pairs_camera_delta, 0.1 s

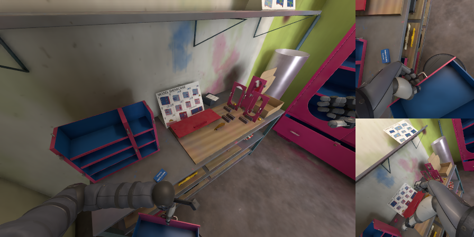R 373 -19 289, -77 -13 62, 59 -52 62, 96, tips 15 -12 123, 21 106 124, 4 106 125, -13 107 122, -28 104 102. L -38 417 494, -13 98 12, -16 10 -98, 1, tips 16 -35 124, 24 -51 124, 5 -52 124, -10 -43 56, -22 -42 51. Base. Camera 1569, 0 -73 -68

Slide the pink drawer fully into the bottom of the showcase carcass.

R: position x=+0 y=+1 z=+0 rotation rx=+0.0 ry=+0.0 rz=+0.0 thumb thumb_x=+0 thumb_y=+0 thumb_z=+0 | L: position x=+0 y=-1 z=-1 rotation rx=-0.5 ry=-0.1 rz=+0.1 grip=-1 thumb thumb_x=+2 thumb_y=-20 thumb_z=-7 index index_x=-2 index_y=+8 index_z=-3 middle middle_x=+0 middle_y=+10 middle_z=-5 ring ring_x=+0 ring_y=+1 ring_z=+0 little little_x=+0 little_y=+0 little_z=+0 | base forward=+0 left=+0 turn_left=+5.8
